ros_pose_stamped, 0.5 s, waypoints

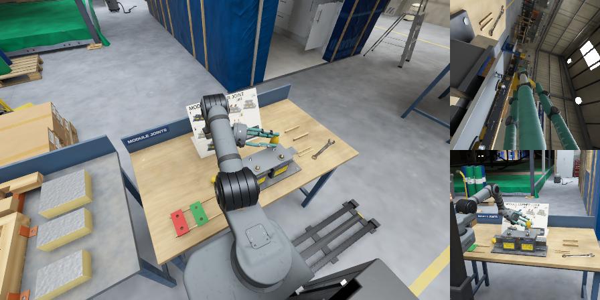R 436 -363 1013, -54 -83 -10, 69 -51 52, 47. Base. Camera 8 132 1637, 58 -31 -76, -47 -88 0
pose: {position: {x: 0.4363, y: -0.3625, z: 1.0128}, orientation: {x: 0.723, y: 0.165, z: -0.482, w: 0.467}}
gripper: {position: 0.0469}
base: {forward: 0.0000, left: 0.0000, turn_left: 0.000}

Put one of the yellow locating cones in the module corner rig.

pose: {position: {x: 0.4324, y: -0.3699, z: 0.9982}, orientation: {x: 0.685, y: 0.188, z: -0.500, w: 0.496}}
gripper: {position: 0.0357}
base: {forward: 0.0000, left: -0.0003, turn_left: 0.000}
